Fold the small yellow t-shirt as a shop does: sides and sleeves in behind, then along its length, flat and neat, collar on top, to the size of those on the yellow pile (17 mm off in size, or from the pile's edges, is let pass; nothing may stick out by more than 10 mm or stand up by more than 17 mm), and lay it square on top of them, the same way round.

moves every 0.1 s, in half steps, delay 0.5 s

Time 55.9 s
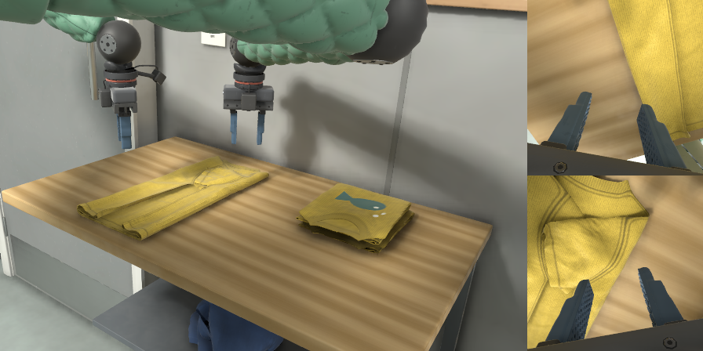C522 R497591522500600500599500512048e534509403 L429591513500600500531500405048e316480529

R519498505502466499500 L540496562503534500500e557520502
R513502507500468500500 L544498557503534500500e558520501
R509502511500466500500 L548500556502536499500
R501504512500466500500 L555502549500536500500
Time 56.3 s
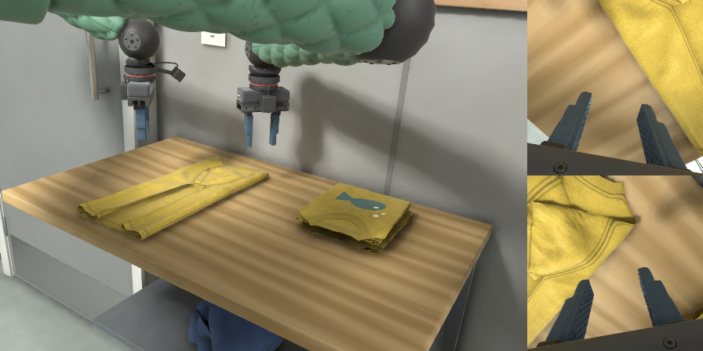C522 R504592523500600500593501538048e535509402 L436591529500600500505500400048e321481529

R500506513500466500500 L559506548500538500500
R498506514500470500500 L562504541502534499500e584530494
R497506512500472500500 L562508535502532499500
R496506511502478499500 L556506527503524500500
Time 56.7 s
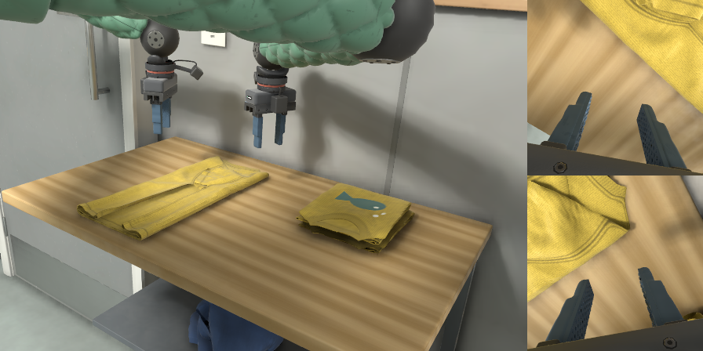C522 R507593525500600500581500559048e534509403 L445591542500600500480500402048e329483529

R493508510502482499500 L551508521503520500500
R493508510500488500500 L546508517502514499500
R495508509500494500500e473512531 L540510512500508500500
R492508509500496500500 L537512509500506500500
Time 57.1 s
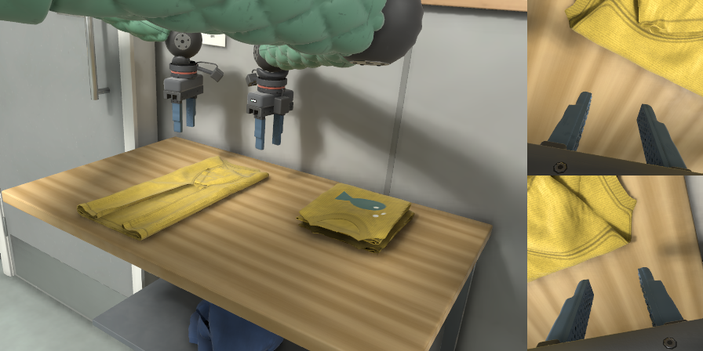C522 R507595528500600499566501576048e532510406 L458593552500600500456500410048e342487528

R490506510500496500500 L535514503502506499500e562534485
R490508507 L530514500e559526485
R489508506 L529510495502502499500e556526485
L518506497e541532488
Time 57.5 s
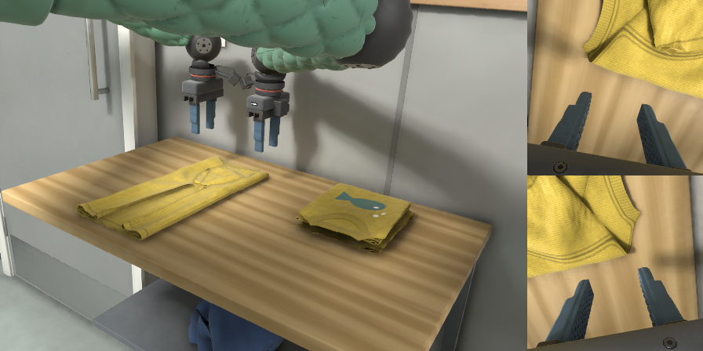C522 R506597531500600500558500581048e530511409 L467596556500600500447500416048e352491527

R497502500 Le528526491
L499496498
hold
hold
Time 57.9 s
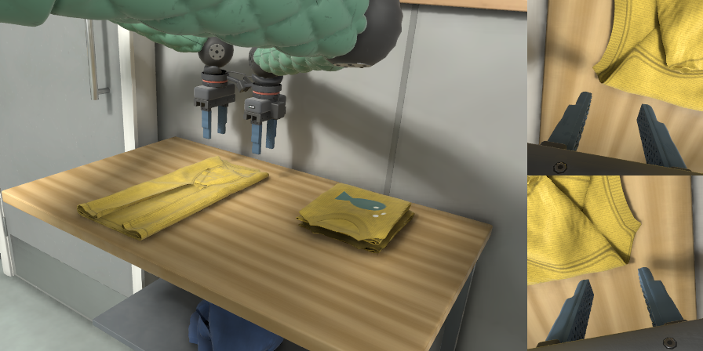C522 R504599533500600499557501582048e527511412 L474599557500600500444500417048e360494525

hold
R499494498 L500496500
L498494501
R499496498
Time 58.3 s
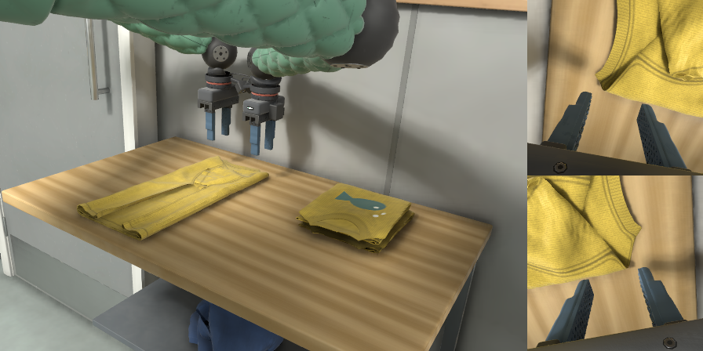C522 R504600533500600499557501582048e527512412 L475600557500600500444500417048e361494524

hold
hold
hold
R500520500498498501500 L502522499498500501500
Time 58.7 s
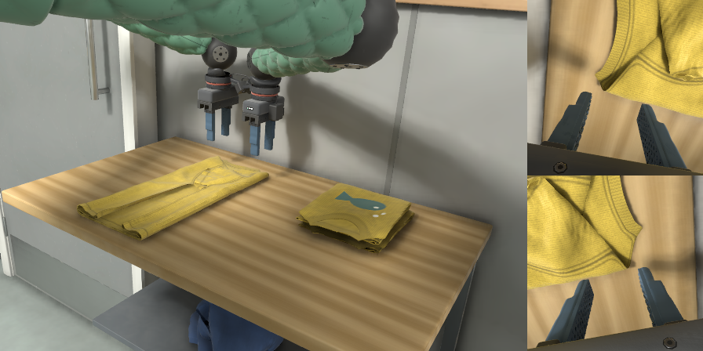C522 R504600533500600499557501582048e527512412 L475599557500600500444500417048e361494524

R502544503497498502500 L504546502495500504500
R502554503497500502500 L504556502495500504500
R502548503497500502500 L505548504497500502500
R503538500497500502500 L504538502497500502500
R502532499 L503530500
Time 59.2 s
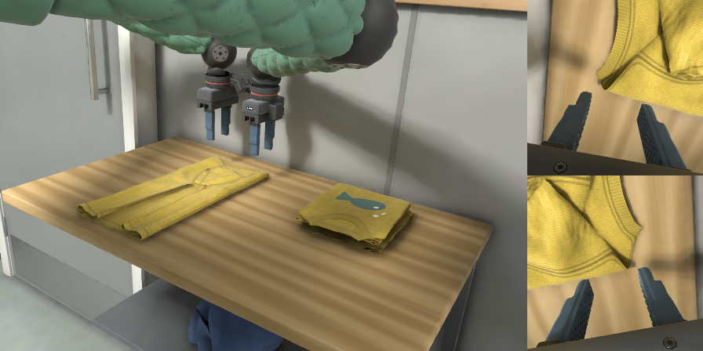C522 R504600534500600499557501582048e526513412 L475599557500600500444500417048e361495524

R502524499498500501500 L502522499498500501500e544534482
R500516500 L502518499e542532483
R500510500 L502508499
R502506499 L499506498501500502500
